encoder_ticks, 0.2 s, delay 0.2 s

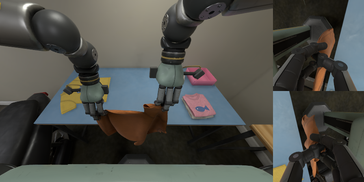R joints 147 29 -111 124 -64 63 8, 315 -95 325, -31 1 -95, -95 0 31, 0, tips 0 5 139, 23 -8 140, 0 17 150, -23 -9 140. L joints 141 37 -117 133 -66 51 4, 315 156 251, -30 0 -95, 95 0 -30, 0, tips 0 -6 140, 23 9 140, 0 -17 150, -23 8 141. Torso joints 658. Base. Head 0 49. Camera 133 0 602, 66 0 -75, 0 -100 0
3715,2373,785,3455,1323,2764,2143,0,0,5,139,23,-8,140,0,17,150,-23,-9,140,3649,2467,722,3557,1293,2624,2093,0,0,-6,140,23,9,140,0,-17,150,-23,8,141,658,0,0,2048,2049,2602

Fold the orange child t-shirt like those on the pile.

3651,2374,772,3484,1350,2679,2169,0,0,18,129,23,-9,140,0,-10,138,-23,-9,140,3587,2456,685,3564,1326,2533,2099,0,0,-20,129,23,9,140,0,11,139,-23,9,140,659,0,0,2048,2051,2602
